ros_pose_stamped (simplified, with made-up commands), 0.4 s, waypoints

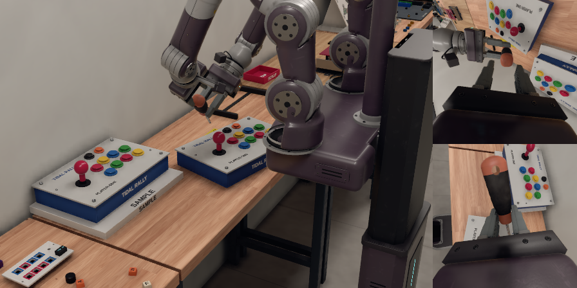R 417 -24 214, 28 65 -70, 93 0 37, 29. L 386 66 300, 26 -71 -65, 27 70 -66, 46. Base. Camera -410 1328 893, 45 -77 -44, -87 -50 -1
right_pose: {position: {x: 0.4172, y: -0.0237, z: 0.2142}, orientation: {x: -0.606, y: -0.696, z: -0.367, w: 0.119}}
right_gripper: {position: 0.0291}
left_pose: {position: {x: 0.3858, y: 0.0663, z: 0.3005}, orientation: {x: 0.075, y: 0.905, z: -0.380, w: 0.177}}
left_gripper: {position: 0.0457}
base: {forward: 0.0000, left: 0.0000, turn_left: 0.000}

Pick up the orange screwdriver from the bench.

right_pose: {position: {x: 0.4173, y: -0.0234, z: 0.2144}, orientation: {x: -0.606, y: -0.696, z: -0.366, w: 0.119}}
right_gripper: {position: 0.0193}
left_pose: {position: {x: 0.3900, y: 0.0545, z: 0.2856}, orientation: {x: 0.076, y: 0.904, z: -0.382, w: 0.174}}
base: {forward: 0.0001, left: -0.0002, turn_left: 0.000}
